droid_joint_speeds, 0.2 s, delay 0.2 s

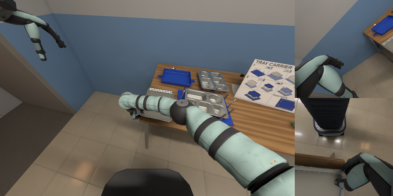R joints 81 -2 -85 47 97 -93 -31, 500 43 25, 47 -60 -64, -39 51 -77, 16, tips 12 25 104, 18 54 105, 3 54 105. L joints 0 142 21 101 142 -63 46, 466 313 469, 0 0 -100, -100 0 0, 81, tips 13 10 103, 18 -89 104, 3 -90 105. Torso joints 261. Base. Head 0 42. Camera 131 2 606, 67 0 -75, 0 -100 0

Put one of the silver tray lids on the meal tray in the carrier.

[0.00, 0.00, 0.00, 0.00, 0.00, 0.00, 0.00, 0.95, 0.000, -0.003, 0.001, 0.000, -0.011, 0.000, 0.000, -0.014, 0.000, 0.00, 0.00, 0.00, 0.00, 0.00, 0.00, 0.00, 0.00, 0.000, 0.000, 0.000, 0.000, 0.000, 0.000, 0.000, 0.000, 0.000, 0.000, 0.000, 0.000, 0.00, 0.00, 0.00]
